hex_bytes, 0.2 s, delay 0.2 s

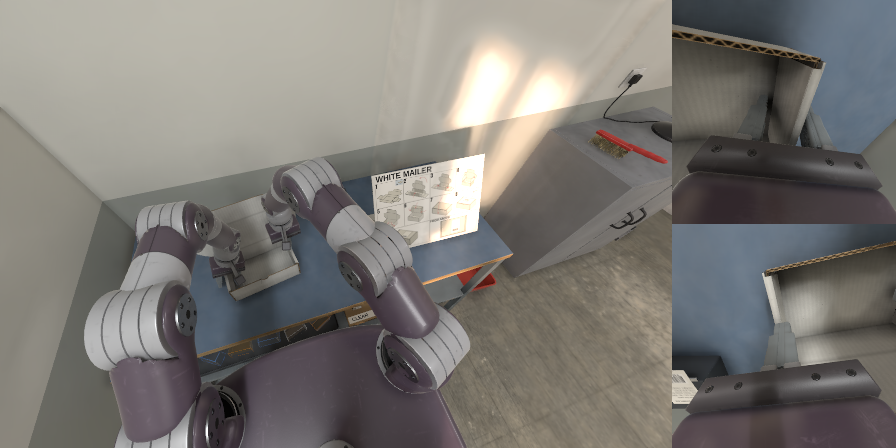R -164 745 469, -1 100 1, -89 -1 -45, 0. L -359 803 367, -25 96 -12, -86 -28 -43, 46. Base. Head -18 53. Camera 835, 0 80 60, 100 0 0

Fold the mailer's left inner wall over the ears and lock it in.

8078007FC800800800FF17FC8336779938017FE917800800800800800
